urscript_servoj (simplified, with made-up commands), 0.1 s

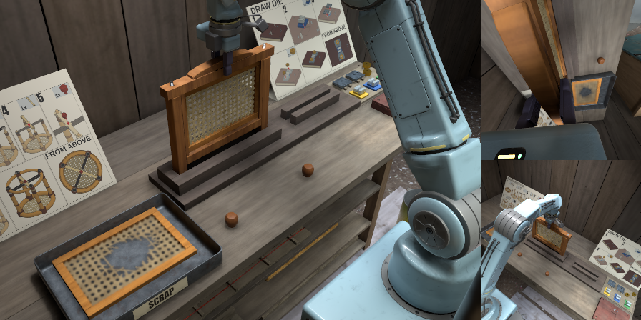R joints 9 33 16 79 -32 82 -107, 623 7 284, -1 1 -100, -100 0 1, 27. Torso joints 524. Base. Camera -99 618 779, 58 -52 -63, -67 -74 0
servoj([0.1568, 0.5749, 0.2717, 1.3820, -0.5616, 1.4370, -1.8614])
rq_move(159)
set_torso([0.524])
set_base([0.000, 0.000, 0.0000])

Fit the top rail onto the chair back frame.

servoj([0.1560, 0.5751, 0.2698, 1.3840, -0.5594, 1.4337, -1.8523])
rq_move(98)
set_base([0.000, 0.000, 0.0001])
